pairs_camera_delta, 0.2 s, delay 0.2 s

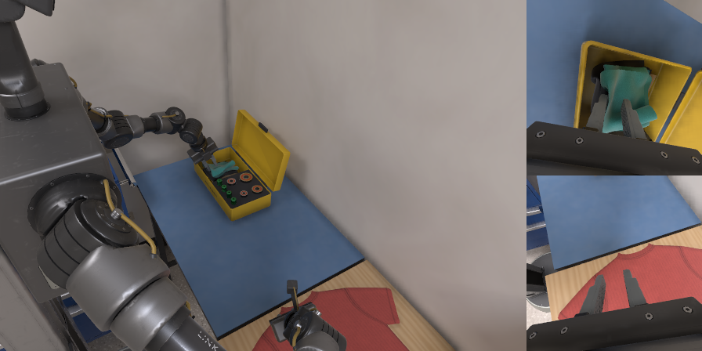R 64 363 991, -12 20 97, 92 -34 18, 30. L -215 -41 1595, 27 61 75, 82 -56 16, 24. Base. Camera 1072, 3 -76 -65

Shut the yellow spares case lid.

R: position x=+0 y=+0 z=+0 | L: position x=+0 y=-8 z=-7 rotation rx=+0.0 ry=+0.0 rz=+0.0 | base forward=+0 left=+0 turn_left=+0.0
